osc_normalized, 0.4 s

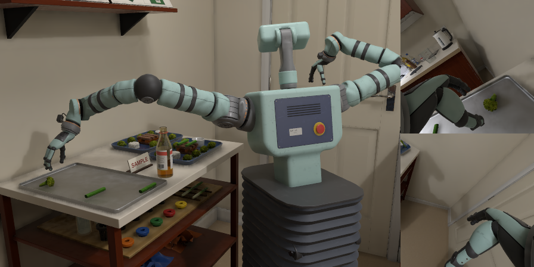R 354 -339 277, 0 0 -100, 100 0 0, 81, tips 13 -10 103, 18 89 104, 3 90 105. L 198 824 86, 14 16 -98, 78 -62 1, 54, tips 13 -6 104, 20 -73 105, 5 -73 105. Base. Camera -1177 796 508, 91 -33 -25, -35 -94 -2

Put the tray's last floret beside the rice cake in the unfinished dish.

[-0.001, 0.002, 0.001, 0.000, 0.000, 0.000, -1.00, 0.000, 0.000, 0.000, 0.000, 0.000, 0.000, 0.000, 0.000, 0.000, -0.015, 0.020, -0.024, 0.000, 0.000, 0.000, -0.36, 0.000, 0.000, 0.000, 0.000, 0.000, 0.000, 0.000, 0.000, 0.000, 0.000, 0.000, 0.000]
